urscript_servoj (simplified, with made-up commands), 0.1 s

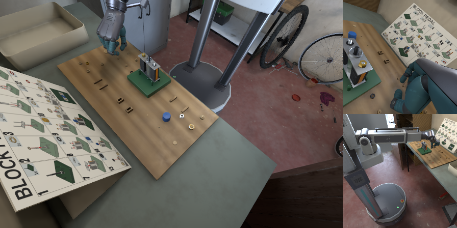R joints 21 81 110 29 -53 -46, 696 -159 912, 0 6 -100, 97 23 1, 4, tips 17 31 104, 19 64 105, 6 36 85, -8 31 78, -18 32 70. Torso joints 704. Base. Camera 1009 247 1325, -46 -21 -86, -57 81 11
servoj([0.3721, 1.4096, 0.110, 0.5060, -0.9337, -0.7943])
rq_move(245)
set_thumb([0.017, 0.031, 0.104])
set_index([0.019, 0.064, 0.105])
set_middle([0.006, 0.036, 0.085])
set_ring([-0.008, 0.031, 0.078])
set_little([-0.018, 0.032, 0.070])
set_torso([0.704])
set_base([0.000, 0.000, 0.0000])

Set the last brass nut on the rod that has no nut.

servoj([0.4397, 1.3912, 0.158, 0.5826, -1.0056, -1.0265])
set_index([0.018, 0.064, 0.105])
set_middle([0.006, 0.037, 0.086])
set_ring([-0.008, 0.031, 0.077])
set_base([0.000, 0.000, -0.0001])
